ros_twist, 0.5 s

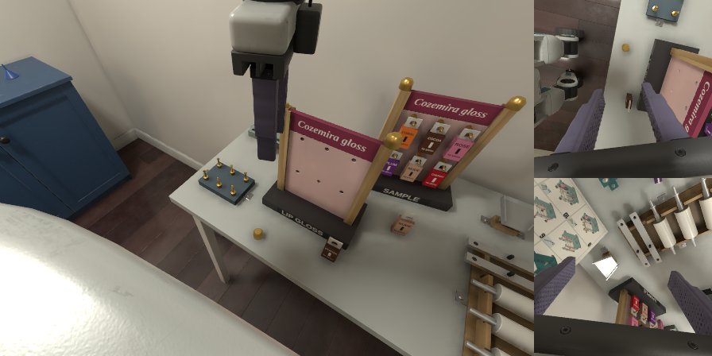R 510 -477 330, 28 19 -94, -71 71 -7, 128. L 378 157 339, 0 -1 -100, 97 26 0, 52. Base. Head 28 49. Camera 138 38 557, 58 31 -75, 47 -88 0

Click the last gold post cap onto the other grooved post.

right_twist: {linear: {x: -0.002, y: -0.001, z: -0.001}, angular: {x: 0.00, y: 0.00, z: 0.00}}
right_gripper: {position: 0.128}
left_twist: {linear: {x: 0.001, y: 0.000, z: 0.000}, angular: {x: 0.00, y: 0.00, z: 0.00}}
left_gripper: {position: 0.052}
cmd_vel: {linear: {x: -0.115, y: -0.012}, angular: {z: 0.387}}
head: {pan: 0.00, tilt: 0.00}
